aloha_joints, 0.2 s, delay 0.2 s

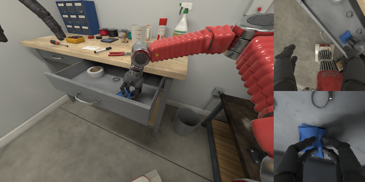R joints 128 41 -112 113 -83 65 24, 552 -129 777, 18 17 -97, -69 -68 -25, 13, tips 18 -15 146, 18 14 146, -18 14 146, -18 -13 146. L joints 156 18 -121 65 -43 101 -52, 582 145 1072, 0 0 -100, 0 -100 0, 126, tips 18 74 147, 18 -74 147, -18 -74 147, -18 74 147. Torso joints 204. Camera 187 -30 1130, 70 -27 -66, -36 -93 0
[2.720, 0.310, -2.111, 1.132, -0.749, 1.769, -0.899, 1.00, 0.018, 0.074, 0.147, 0.018, -0.074, 0.147, -0.018, -0.074, 0.147, -0.018, 0.074, 0.147, 2.237, 0.718, -1.946, 1.970, -1.445, 1.132, 0.424, 0.10, 0.018, -0.015, 0.146, 0.018, 0.014, 0.146, -0.018, 0.014, 0.146, -0.018, -0.013, 0.146, 0.204]

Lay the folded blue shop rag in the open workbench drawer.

[2.722, 0.309, -2.110, 1.129, -0.749, 1.772, -0.900, 1.00, 0.018, 0.074, 0.147, 0.018, -0.074, 0.147, -0.018, -0.074, 0.147, -0.018, 0.074, 0.147, 2.266, 0.612, -1.973, 1.854, -1.303, 1.278, 0.362, 0.19, 0.018, -0.021, 0.147, 0.018, 0.020, 0.147, -0.018, 0.020, 0.147, -0.018, -0.020, 0.147, 0.203]
